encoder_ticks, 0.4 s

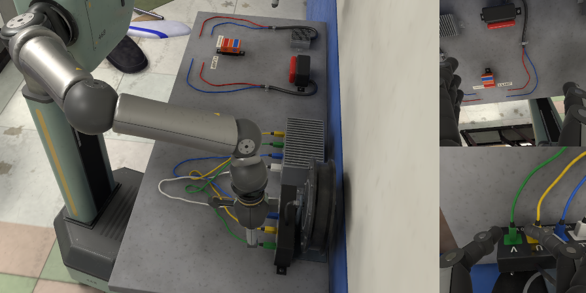R joints 104 38 -121 68 -66 20 17, 663 -340 943, 9 8 -99, -26 96 5, 27, tips 0 -22 144, 23 103 128, 0 22 146, -23 99 132. L joints -29 143 38 96 -79 44 -138, 520 326 1192, 0 0 -100, 0 -100 0, 126, tips 0 76 145, 23 -74 147, 0 -74 147, -23 -74 147. Torso joints 745. Base. Camera 797 -947 1899, -24 64 -73, 94 35 1
3236,2479,669,2824,1296,2272,2243,27,0,-22,144,23,103,128,0,22,146,-23,99,132,1714,3680,2485,3144,1151,2543,481,126,0,76,145,23,-74,147,0,-74,147,-23,-74,147,745,0,0,2048

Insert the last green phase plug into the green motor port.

3380,2585,678,3038,1184,2236,2334,64,0,-43,145,23,102,129,0,41,147,-23,102,129,1712,3681,2485,3143,1152,2542,481,126,0,76,145,23,-74,147,0,-74,147,-23,-74,147,745,0,0,2048
